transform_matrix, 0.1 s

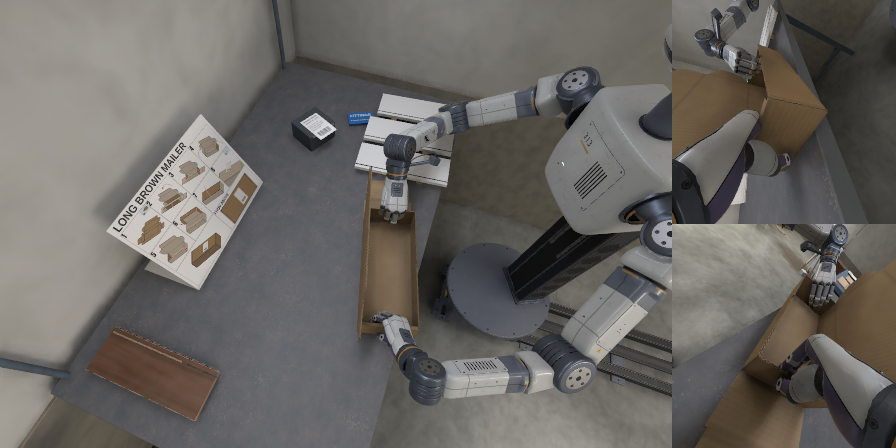R 547 -62 54, 0 0 -100, 16 99 0, 0, tips 15 39 123, 21 50 126, 5 52 125, -13 47 122, -28 49 110. L 643 281 25, 49 -22 -85, 23 97 -12, 5, tips 13 -42 124, 21 -62 124, 4 -62 125, -12 -63 122, -28 -64 110. Base. Camera 779 490 982, -4 -50 -86, -100 9 0
right matrix: -0.987 0.163 -0.004 0.547 0.163 0.987 0.000 -0.062 0.004 -0.001 -1.000 0.054; gripper: 0.000; thumb: 0.015 0.039 0.123; index: 0.021 0.050 0.126; middle: 0.005 0.052 0.125; ring: -0.013 0.047 0.122; little: -0.028 0.049 0.110
left matrix: -0.844 0.229 0.485 0.643 0.136 0.966 -0.220 0.281 -0.519 -0.120 -0.846 0.025; gripper: 0.005; thumb: 0.013 -0.042 0.124; index: 0.021 -0.062 0.124; middle: 0.004 -0.062 0.125; ring: -0.012 -0.063 0.122; little: -0.028 -0.064 0.110
base: 0.000 0.000 0.000

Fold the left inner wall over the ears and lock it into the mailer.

right matrix: -0.987 0.162 -0.006 0.550 0.162 0.987 -0.003 -0.061 0.005 -0.004 -1.000 0.052; thumb: 0.019 0.067 0.110; index: 0.019 0.031 0.117; middle: 0.005 0.044 0.120; little: -0.027 0.048 0.110
left matrix: -0.836 0.242 0.493 0.644 0.142 0.962 -0.231 0.280 -0.530 -0.123 -0.839 0.008; gripper: 0.000; thumb: 0.016 -0.052 0.120; index: 0.021 -0.060 0.124; middle: 0.004 -0.060 0.124; ring: -0.012 -0.062 0.121; little: -0.027 -0.062 0.109
